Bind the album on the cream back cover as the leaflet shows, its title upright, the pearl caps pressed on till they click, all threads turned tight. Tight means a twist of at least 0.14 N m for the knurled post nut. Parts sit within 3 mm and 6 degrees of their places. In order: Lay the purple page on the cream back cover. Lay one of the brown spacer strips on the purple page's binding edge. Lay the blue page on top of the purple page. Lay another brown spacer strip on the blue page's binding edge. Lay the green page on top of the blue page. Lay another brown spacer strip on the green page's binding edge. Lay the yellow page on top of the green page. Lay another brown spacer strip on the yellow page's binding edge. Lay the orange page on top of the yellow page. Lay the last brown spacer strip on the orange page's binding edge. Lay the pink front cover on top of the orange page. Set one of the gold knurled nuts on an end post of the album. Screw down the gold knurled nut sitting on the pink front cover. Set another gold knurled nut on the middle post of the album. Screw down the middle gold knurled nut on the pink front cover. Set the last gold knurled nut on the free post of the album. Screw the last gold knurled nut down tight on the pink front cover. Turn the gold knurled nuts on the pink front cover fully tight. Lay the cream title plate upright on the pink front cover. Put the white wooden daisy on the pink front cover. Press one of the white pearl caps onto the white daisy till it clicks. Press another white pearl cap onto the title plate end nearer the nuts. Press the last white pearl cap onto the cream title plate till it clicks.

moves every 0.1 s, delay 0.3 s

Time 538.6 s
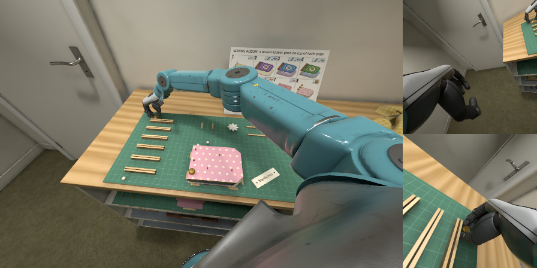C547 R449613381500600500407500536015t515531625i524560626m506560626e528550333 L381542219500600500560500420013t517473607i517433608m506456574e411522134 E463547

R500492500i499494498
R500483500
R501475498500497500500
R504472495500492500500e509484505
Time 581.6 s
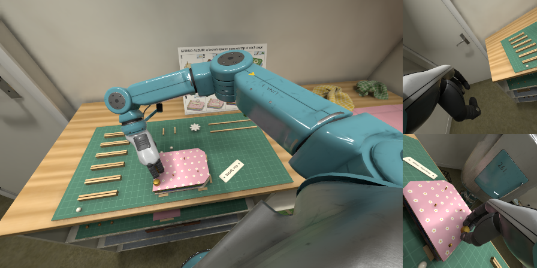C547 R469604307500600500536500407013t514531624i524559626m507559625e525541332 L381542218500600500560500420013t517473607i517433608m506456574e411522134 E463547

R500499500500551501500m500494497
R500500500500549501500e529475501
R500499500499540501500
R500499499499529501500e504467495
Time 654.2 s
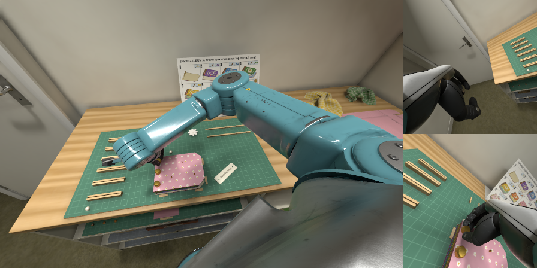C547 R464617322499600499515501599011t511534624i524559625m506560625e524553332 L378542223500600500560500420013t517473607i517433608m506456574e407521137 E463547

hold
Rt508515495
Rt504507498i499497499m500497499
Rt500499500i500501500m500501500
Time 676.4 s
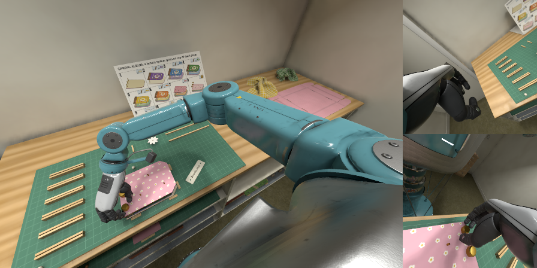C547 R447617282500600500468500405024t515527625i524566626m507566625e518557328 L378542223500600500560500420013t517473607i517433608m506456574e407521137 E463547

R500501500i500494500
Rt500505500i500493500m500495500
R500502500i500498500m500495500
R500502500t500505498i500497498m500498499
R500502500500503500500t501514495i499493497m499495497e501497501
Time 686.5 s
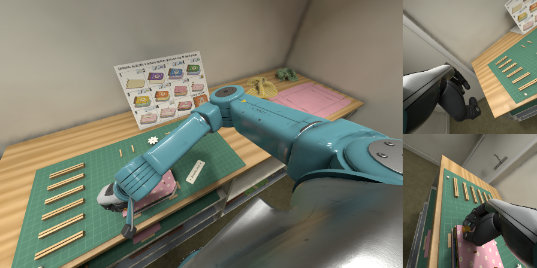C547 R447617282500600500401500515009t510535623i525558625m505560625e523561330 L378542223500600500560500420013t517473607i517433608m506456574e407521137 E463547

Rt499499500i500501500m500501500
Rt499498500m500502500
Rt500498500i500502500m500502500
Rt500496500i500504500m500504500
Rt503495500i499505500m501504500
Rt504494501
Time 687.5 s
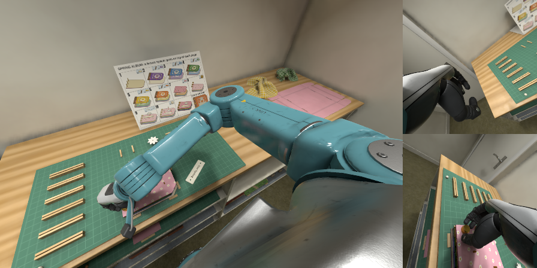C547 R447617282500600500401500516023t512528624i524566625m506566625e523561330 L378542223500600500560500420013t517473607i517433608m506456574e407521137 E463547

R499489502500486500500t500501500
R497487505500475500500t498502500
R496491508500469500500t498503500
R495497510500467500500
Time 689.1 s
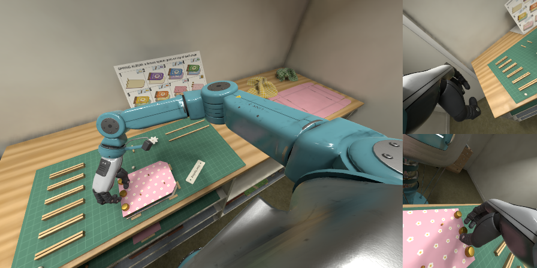C547 R441615292500600499463499407024t515528624i524566625m506566625e516557327 L378542223500600500560500420013t517473607i517433608m506456574e408521137 E463547

hold
R499501500t500504500i500496500m500496500
R500502501t500505500i500495500m500495500
R500502501t500505500i500495500m500495500
Rt500505500i500495500m500495500
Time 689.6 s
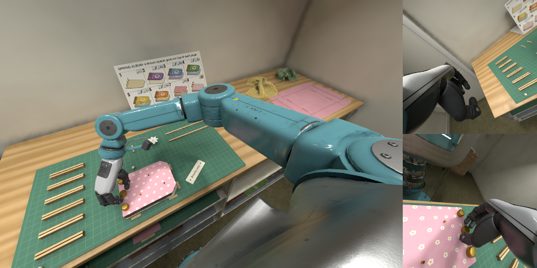C547 R442617292500600500468500405023t515528624i524566625m506566625e515558327 L378542223500600500560500420013t517473607i517433608m506456574e407521137 E463547

R500502500t500505500i499500500m500499500
R500503500500503500500t500505498i499498499m500498498
R500503500500515500500t501513495i498493497m500494496e512498507
R500503500500529500500t502521491i498489496m500489495
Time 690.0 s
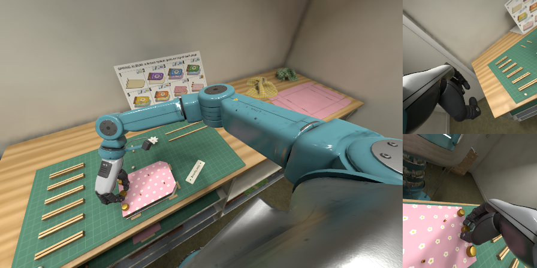C547 R441617292500600500467500405014t515532625i524561626m506561626e515558326 L378542223500600500560500420013t517473607i517433608m506456574e407521137 E463547

R501502500500537500500t503523491i498489496e523486515
R501502500499539501500t504521492
R500502500499538501500m499490496
R501502499499536500500e510494505
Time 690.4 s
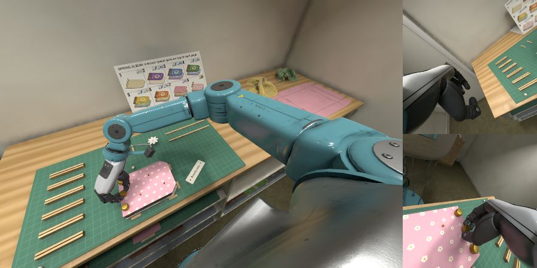C547 R441618292501600501442501418011t514534623i524561625m506560624e519557329 L378542223500600500560500420013t517473607i517433608m506456574e407521137 E463547

R501502499499536500500t506521493
R500502499499538500500
R500502499500539500500
R500501499500537501500
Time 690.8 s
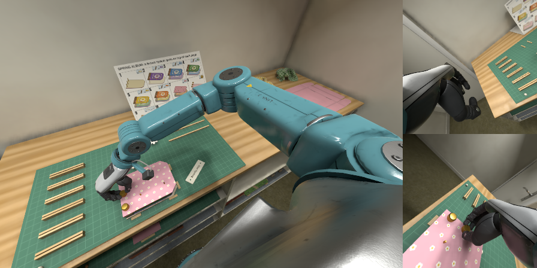C547 R442618292501600501408501460011t513535623i524561625m506560625e525550333 L378542223500600500560500420013t517473607i517433608m506456574e407521137 E463547

R499501500500525501500
hold
Rt507521492
R500501500500501501500
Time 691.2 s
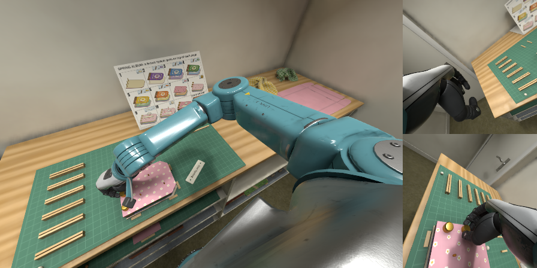C547 R442617292501600500401501511011t513535624i524561625m506560625e525556332 L378542223500600500560500420013t517473607i517433608m506456574e407521137 E463547

hold
hold
R499501500500497500500t505517494i499491497m500492497
R499500500500492500500t502507498i499496499m500497499
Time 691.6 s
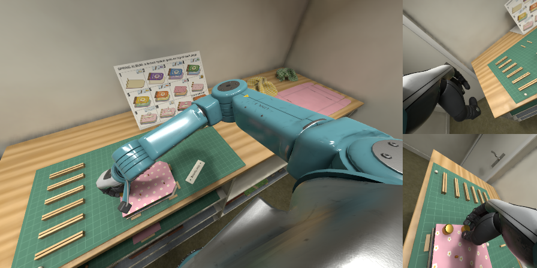C547 R442617292500600500401500516011t514534624i524561625m506560625e524558331 L378542223500600500560500420013t517473607i517433608m506456574e407521137 E463547

R500500500500477500500t500499500i500501500m500501500
R500500499500463499500t499499500
R500499499500460500500t499499500i500502500m500502500e499474504
R500499501499463501500t499498500i500502500m500502500
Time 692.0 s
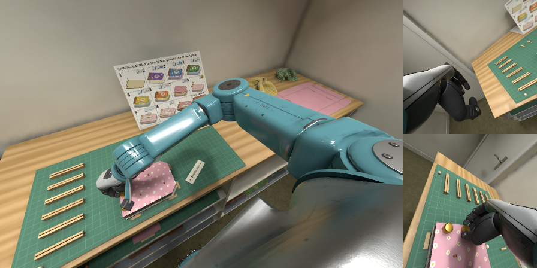C547 R442617292500600500400500506012t515534624i524561625m506560625e525557332 L378542223500600500560500420013t517473607i517433608m506456574e407521137 E463547

R499499502500465500500t499497500i500503500m500502500
R499499501500465500500i500501500m500502499
R500500499500463500500
R500500499500460500500t500499500m500501500
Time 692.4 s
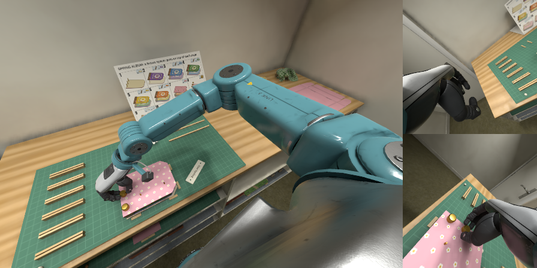C547 R442617292500600500412501452017t515531624i524564625m506563626e525549333 L378542223500600500560500420013t517473607i517433608m506456574e407521137 E463547

R500500499499458500500
R500499499499471500500t501499500i500501500
R500500499500488501500
hold
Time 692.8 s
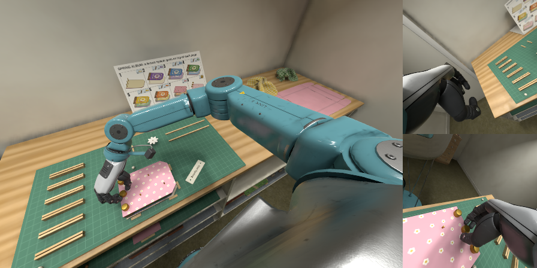C547 R441617292500600500444501417020t514529624i524564625m506565625e520554330 L378542223500600500560500420013t517473607i517433608m506456574e407521137 E463547

hold
hold
R500500501t500502500i500498500m500498500
R500501501t500505500i500496500m500495500
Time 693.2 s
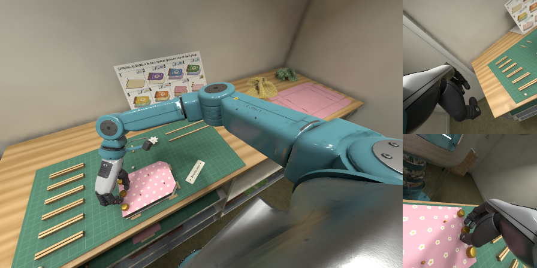C547 R441617292500600500468499405022t515528624i524565625m506565625e515557327 L378542223500600500560500420013t517473607i517433608m506456574e407521137 E463547

R500502501i500496500
Rt500504500i500496500m500495500
R500502500t500499500i500495500m500501500
R500503500500503500500t500504499i499498500m500498499
R501503500500516500500t501513496i499495498m500494497
R501503501500530499500t502522492i498492496m500490495
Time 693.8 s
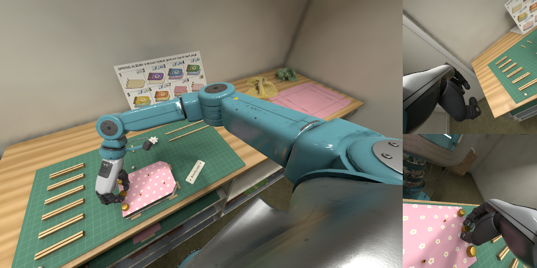C547 R441617292499600500468500405015t515532625i524562625m506561626e515557327 L378542223500600500560500420013t517473607i517433608m506456574e407521137 E463547

R501503501500537500500t503523491i498490496m500489495e521487514
R500502500500538500500t505521492
R500502500499537500500m499488495
R501502499499535500500e510494505
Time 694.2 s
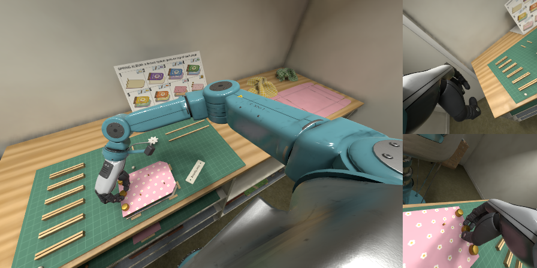C547 R441617292500600500447500415011t513534624i524560625m506561625e519556329 L378542223500600500560500420013t517473607i517433608m506456574e407521137 E463547

R501502499499536501500
R500502499499537501500
R500502500499538500500
R500501500500538500500t509520493
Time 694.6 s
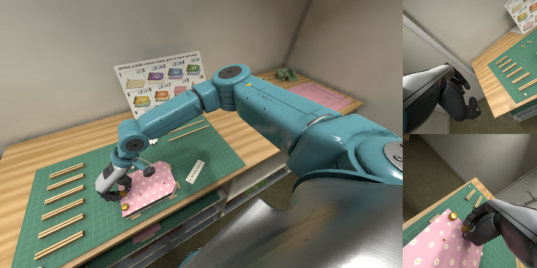C547 R442617292501600501415501448010t513535623i524560625m506560625e525549333 L378542223500600500560500420013t517473607i517433608m506456574e407521137 E463547

R499501500500527501500
R499501501500512501500
Rt510521493
hold
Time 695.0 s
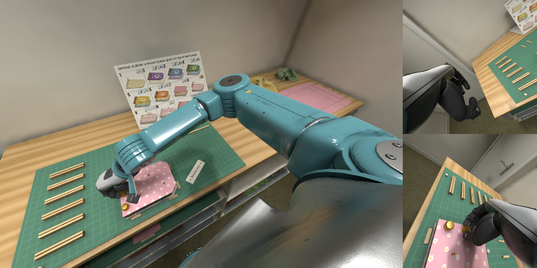C547 R442617292501600500400501505010t511535623i524559625m506560625e525556332 L378542223500600500560500420013t517473607i517433608m506456574e407521137 E463547

Rt511521492i498490496
hold
Rt510518494i498492497m499490496
R500501500500499500500t504508498i499497499m500496498
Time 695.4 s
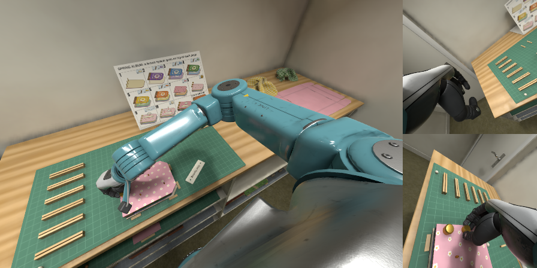C547 R442617292500600500401500515010t511535623i524559625m506560625e524557331 L378542223500600500560500420013t517473607i517433608m506456574e407521137 E463547

R499500500500495501500t499500500i499500500m500501500
R500500500500481500500t499499500i499501500m501502500
R501500500500465499500t500499500i500502500m500502500
R500500500500460500500t500498500i500502500m500502500e500474504
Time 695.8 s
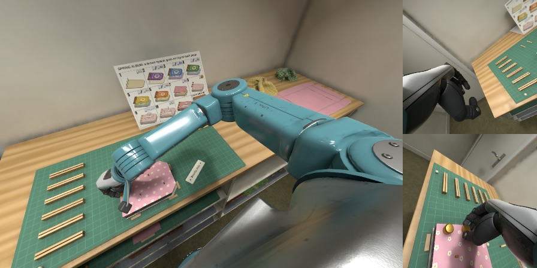C547 R442617292501600500401500514010t512535623i525560625m506560625e524557331 L378542223500600500560500420013t517473607i517433608m506456574e407521137 E463547

R500499500499463501500t499497500i500502500m500503500
R499499501500466501500t499497500
R499499501500466500500
R499499500500465500500t501498500
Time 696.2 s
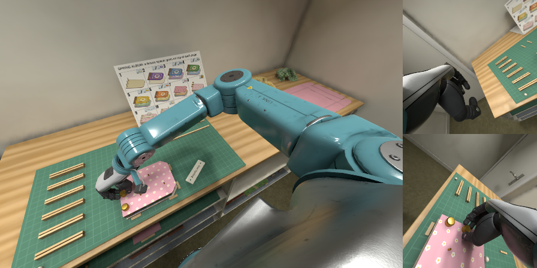C547 R442617292501600500404501473015t512533624i525563625m506563625e526550333 L378542223500600500560500420013t517473607i517433608m506456574e407521137 E463547

R500500499499463500500t503499500i500501500
R500500499500458500500
R500500499500465500500t502499500
R500500499500482500500
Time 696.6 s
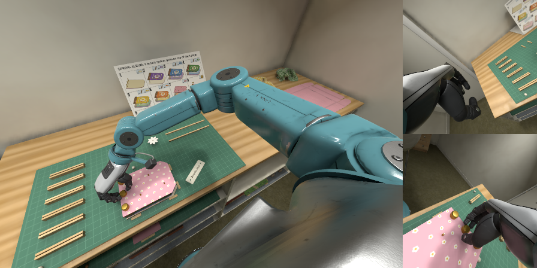C547 R442617292500600501429501430020t511530624i524564625m506565625e523551332 L378543223500600500560500420013t517473607i517433608m506456574e407521137 E463547

R501500500500495500500
Ri499500500
hold
hold
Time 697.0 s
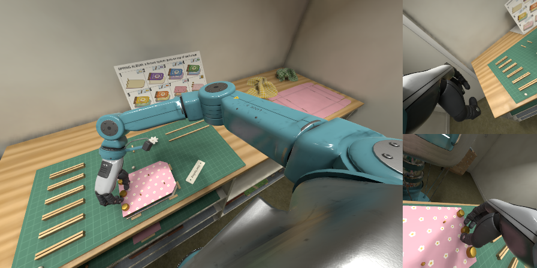C547 R442617292500600499467499406022t514528624i524565625m506566625e515557327 L378543223500600500560500420013t517473607i517433608m506456574e408521137 E463547

R499501501t501504500i500496500m500495500
hold
Ri500495500m500495500
R500501500t500503501i500495500m500499500
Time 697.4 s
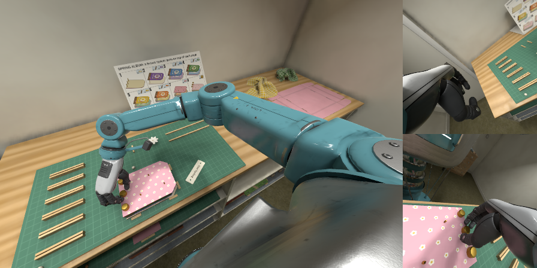C547 R442617292500600500467500406022t514528624i523565625m506565625e515557327 L378543223500600500560500420013t517473607i517433608m506456574e407521137 E463547

R500502500t500502500i500499500m500498499
R500502501500502500500t501511496i499495498m500494497
R500502501500515500500t502519492i498491496m500490495
R500502500500530500500t502521492i498490496m499489495
R500502501500537500500i498490496m499489495e521485514
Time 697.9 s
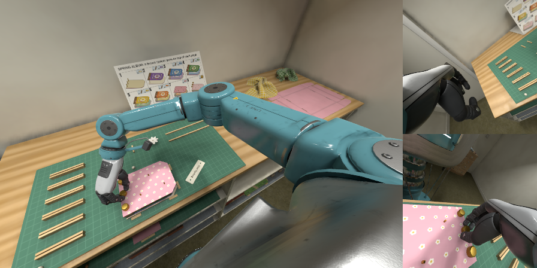C547 R441617292500600500467500406014t515532625i524561626m506561625e515557327 L378543223500600500560500420013t517473607i517433608m506456574e407521137 E463547

R500501501500538500500t504520493m499488495
R500501501500537500500
R500501501500536500500t509519493i498491497e509492505
R500501501499535500500
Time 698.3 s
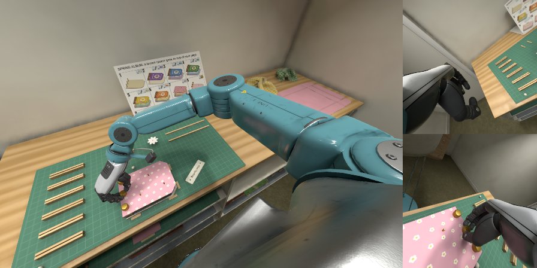C547 R441618292501600500431501427010t511535623i524559625m506560625e521554331 L378542223500600500560500420013t517473607i517433608m506456574e407521137 E463547

R500501501499536501500
R499501501500537500500t511520493
R499501501500538500500
R499501502500528500500
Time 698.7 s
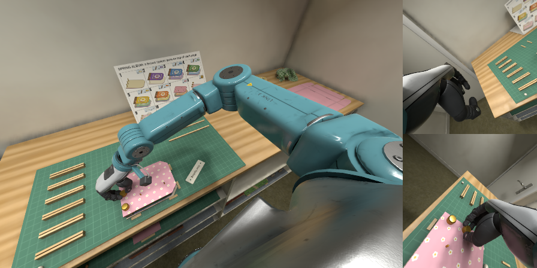C547 R442618292501600500406501465009t510535623i524557624m506561625e525549333 L378543223500600500560500420013t517473607i517433608m506456574e407521137 E463547

R500501503500514500500
R500501504501504500500
Rt503521492m500485494
hold
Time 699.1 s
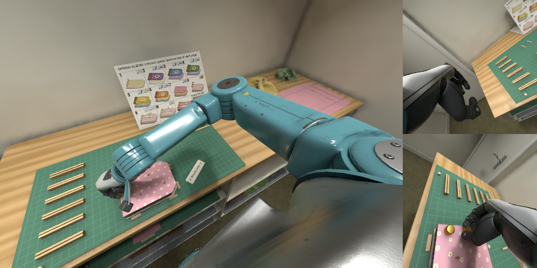C547 R442618291500600499401500514009t517534623i524555624m506561625e524556332 L378543223500600500560500420013t517473607i517433608m506456574e407521138 E463547

hold
R500500504500498500500t501519493m499488495
R500500503500493500500t500509497i499497499m500494498
R500500503501478499500t500499500i500501500m501500500
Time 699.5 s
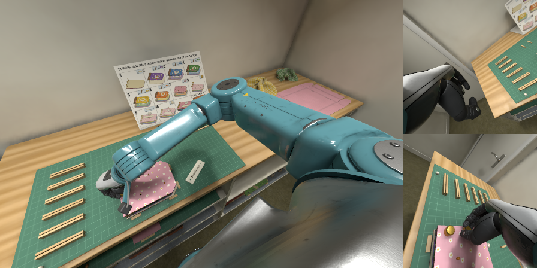C547 R442618291500600500401500515008t518535624i524556624m506561625e524556332 L378543223500600500560500420013t517473607i517433608m506456574e407521138 E463547

R501499503501464499500t500499500m500501500
R501499503500461499500t499499500i500501500m500502500e499470504
R500499502500464500500t499498500i500501500m500502500
R499498502500467501500t499497500i500501499m500503500
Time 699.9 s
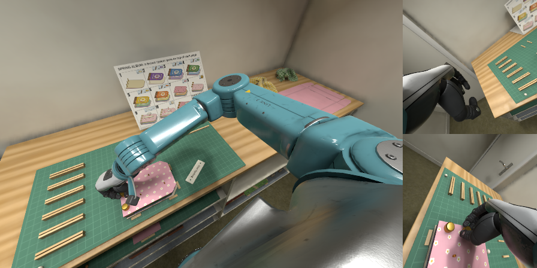C547 R442618291501600500400501492011t519533624i524557624m506562625e525554332 L378543223500600500560500420013t517473607i517433608m506456574e407521137 E463547

R498498502500466501500t499497500m500503500e496517497
R499499501500465500500i499500499m500501500e494531493
R500500500499462499500
R500500500499458500500
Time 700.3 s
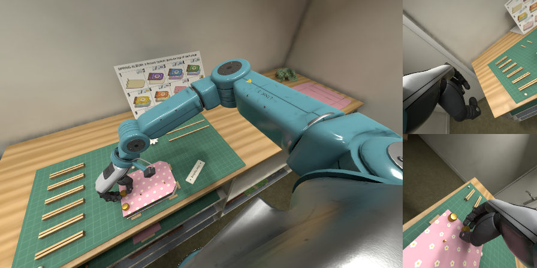C547 R442617292500600501414501449016t518531624i525560625m506564626e524546333 L378542223500600500560500420013t517473607i517433608m506456574e408521137 E463547

R500500499499467501500
R500500499500484501500
R500500500
Rt500501500
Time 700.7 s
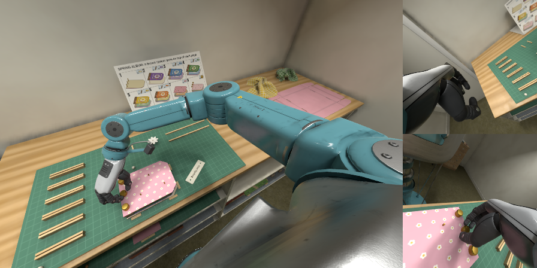C547 R442617292500600499460499408019t518530624i524561624m506565625e518557329 L378543223500600500560500420013t517473607i517433608m506456574e407521137 E463547

Rt499500500i500502501
hold
hold
R500501500t498501501i500500501m500496500
R499501501t498503501i500497501m500495500
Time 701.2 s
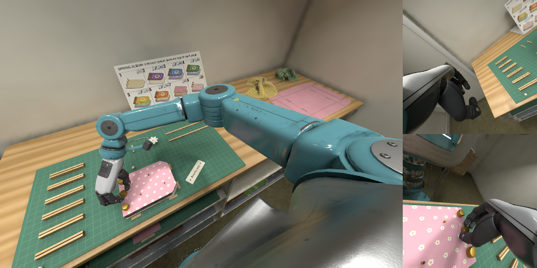C547 R442617292500600499467499406019t517530624i524562625m506565625e515558327 L378543223500600500560500420013t517473607i517433608m506456574e407521137 E463547

R499502501t498504500m500495499
Rt499506500i500494500m500494500
R500502500t500502499i500498499m500499499
R500503500500503499500t501510497i499494498m500496498
R500503500500515499500t502519493i498491496m500493496
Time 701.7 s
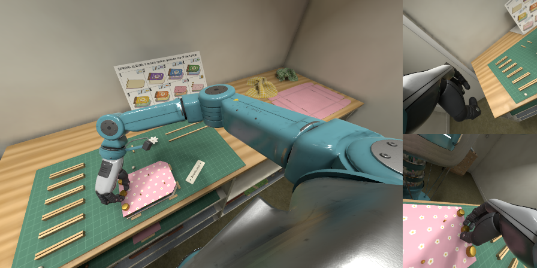C547 R441617292500600499467499406015t515531625i524561626m506561625e515558327 L378543223500600500560500420013t517473607i517433608m506456574e407521137 E463547

R501503500500529500500t503525491i498488496m500490496e520493513
R501502500500537500500
R500502500500539500500t506522492m499490496
R500502500500538500500t508522492m499489495
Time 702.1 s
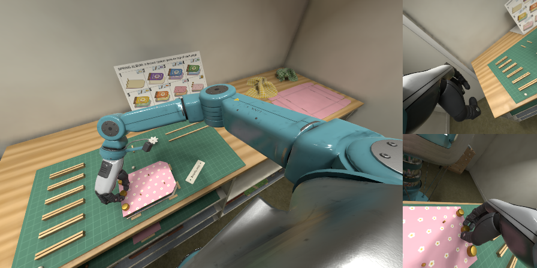C547 R441617292501600500459500409012t514533624i524560626m506559625e517558328 L378543223500600500560500420013t517473607i517433608m506456574e407521137 E463547

R500502500499536500500i497490496e511495506
R501502500499537501500t511522492
R500502499500538501500
R500502500500539500500t515521492
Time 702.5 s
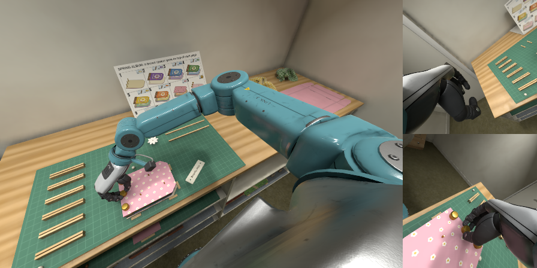C547 R441618292501600501418501443009t510535623i525558625m506559625e524551333 L378543223500600500560500420013t517473607i517433608m506456574e407521137 E463547

R500501500500538500500
R500501500500526501500t517521492i497490496m499489495
Rt516518493i496485494m499494497
Rm500498499
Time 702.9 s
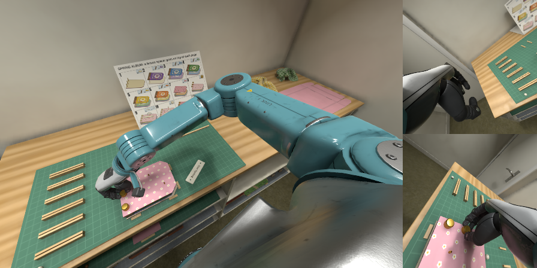C547 R442617292500600500401501486008t507536623i525557625m507560625e526555333 L378542223500600500560500420013t517473607i517433608m506456574e407521137 E463547

hold
Rt512515495i496487495m500499500
Rt506506499i498495499m500499500
Rt500499500i500501500m499500500
Rm500501500
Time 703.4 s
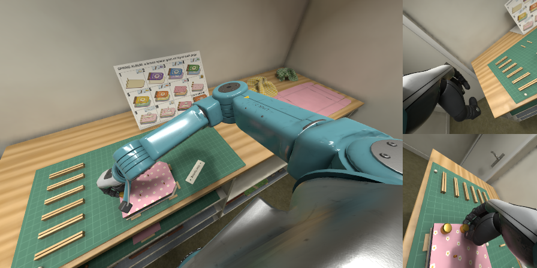C547 R442618292500600500401500516005t508538622i525561626m506554623e525559331 L378542223500600500560500420013t517473607i517433608m506456574e407521137 E463547

Rt501498500i500502500m500502500
Rt502498500i500502500m500503500
Rt502494500i500505499m500507500
Rt506492501i499504499m500510501
Rt508491502m501509502
Rt508492502m501505502
R500500500t507493502
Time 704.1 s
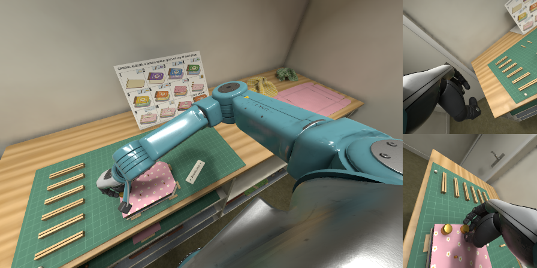C547 R442618292500600500401500516014t508533622i525565625m506559623e525559331 L378542223500600500560500420013t517473607i517433608m506456574e407521137 E463547

R500497500499498500500
R500492500500494500500t503496501i500499500
R501488499500485500500t499501500
R502487496500475500500t497504500
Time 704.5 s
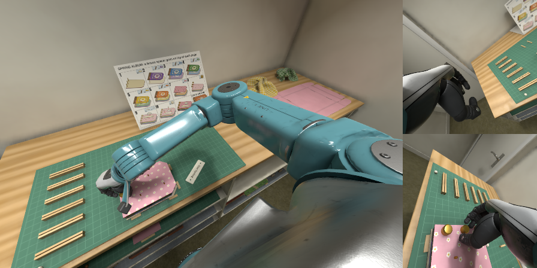C547 R442617292500600500401500515027t517525624i524567625m507566625e525559331 L378542223500600500560500420013t517473607i517433608m506456574e407521137 E463547

R504492493500469500500
R505497491500467500500t498503500
R505499489500466500500
R506500489500465500500
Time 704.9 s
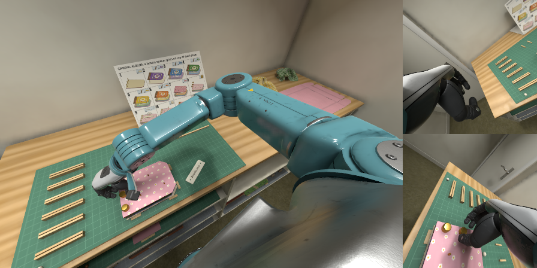C547 R442613290500600500401500488026t517526625i524566625m507566625e526554333 L378542223500600500560500420013t517473607i517433608m506456574e407521137 E463547

R506500489500465500500
R505500490500465500500
R505502490500466500500
R505505491500468500500
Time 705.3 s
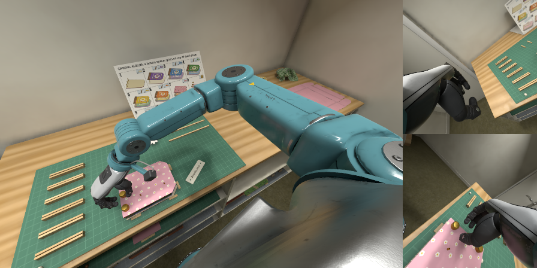C547 R445612286500600500419500442024t515527625i524566625m507566625e526549334 L378542223500600500560500420013t517473607i517433608m506456574e407521137 E463547

R504509494500474500500
R501512497500481500500
R500509499500489500500
R500504500
